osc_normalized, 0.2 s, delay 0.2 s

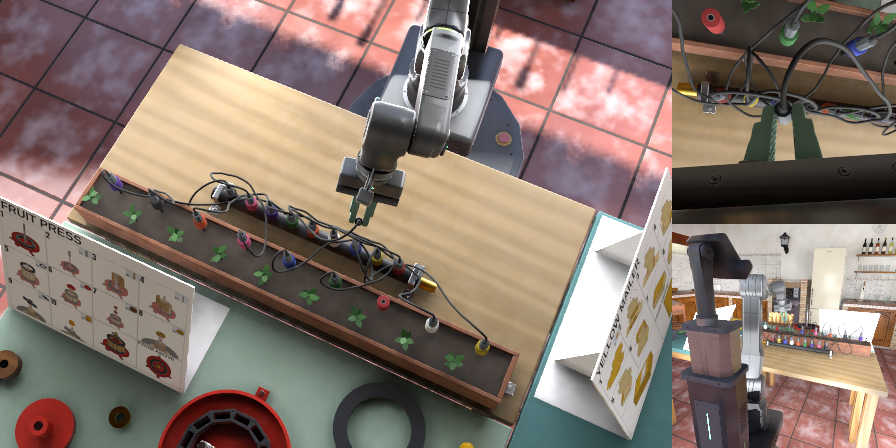R 596 -5 217, 36 -8 -93, 14 -98 14, 14. Base. Camera 1107 190 1519, -34 -16 -92, -36 93 -3

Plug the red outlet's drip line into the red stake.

[0.218, 0.185, -0.035, 0.063, -0.171, -0.075, 1.00, 0.000, 0.000, 0.000]
